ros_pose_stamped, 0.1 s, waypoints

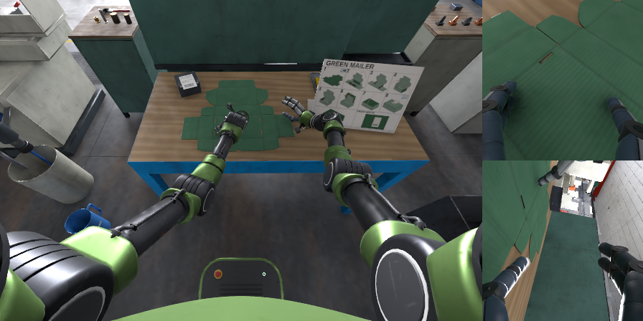R 826 -217 916, 64 77 2, -22 16 96, 100, tips 0 -59 145, 12 58 147, -12 58 147. L 791 58 842, 48 42 -77, 64 -77 -2, 126, tips 0 73 145, 12 -72 146, -12 -74 145. Base. Head 0 58. Camera 102 -3 1598, 53 0 -85, 0 -100 0
right_pose: {position: {x: 0.8256, y: -0.2173, z: 0.9160}, orientation: {x: 0.143, y: 0.685, z: 0.632, w: 0.333}}
right_gripper: {position: 0.0996}
right_thumb: {thumb_x: 0.0000, thumb_y: -0.0587, thumb_z: 0.1454}
right_index: {index_x: 0.0115, index_y: 0.0581, index_z: 0.1466}
right_middle: {middle_x: -0.0115, middle_y: 0.0581, middle_z: 0.1466}
left_pose: {position: {x: 0.7909, y: 0.0575, z: 0.8416}, orientation: {x: -0.885, y: -0.319, z: -0.316, w: 0.124}}
left_gripper: {position: 0.1261}
left_thumb: {thumb_x: 0.0000, thumb_y: 0.0729, thumb_z: 0.1451}
left_index: {index_x: 0.0115, index_y: -0.0718, index_z: 0.1465}
left_middle: {middle_x: -0.0115, middle_y: -0.0740, middle_z: 0.1455}
base: {forward: 0.0000, left: 0.0000, turn_left: 0.000}
head: {pan: 0.000, tilt: 1.012}

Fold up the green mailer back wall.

right_pose: {position: {x: 0.8271, y: -0.2134, z: 0.9144}, orientation: {x: 0.146, y: 0.686, z: 0.632, w: 0.329}}
right_gripper: {position: 0.0990}
right_thumb: {thumb_x: 0.0000, thumb_y: -0.0587, thumb_z: 0.1456}
right_index: {index_x: 0.0115, index_y: 0.0576, index_z: 0.1464}
right_middle: {middle_x: -0.0115, middle_y: 0.0576, middle_z: 0.1464}
left_pose: {position: {x: 0.7510, y: 0.0576, z: 0.8319}, orientation: {x: -0.885, y: -0.323, z: -0.314, w: 0.114}}
left_thumb: {thumb_x: 0.0000, thumb_y: 0.0727, thumb_z: 0.1452}
left_index: {index_x: 0.0115, index_y: -0.0715, index_z: 0.1469}
left_middle: {middle_x: -0.0115, middle_y: -0.0699, middle_z: 0.1472}
base: {forward: -0.0006, left: -0.0002, turn_left: 0.000}
head: {pan: -0.018, tilt: 1.022}
